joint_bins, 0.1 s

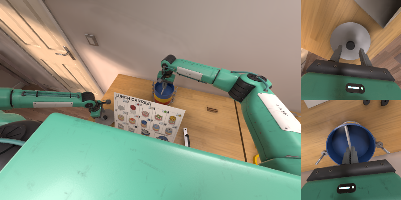R joints 77 9 -93 75 -101 82 75, 621 37 163, -1 0 -100, 14 99 0, 3. L joints 70 84 -116 123 59 -54 -18, 332 431 58, 0 -1 -100, -93 -38 0, 54. Torso joints 841. Base. Camera 123 19 739, 52 13 -84, 25 -97 0

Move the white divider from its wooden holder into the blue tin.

127 128 128 127 128 127 127 1 128 128 128 128 128 128 128 125 128 128 128 128
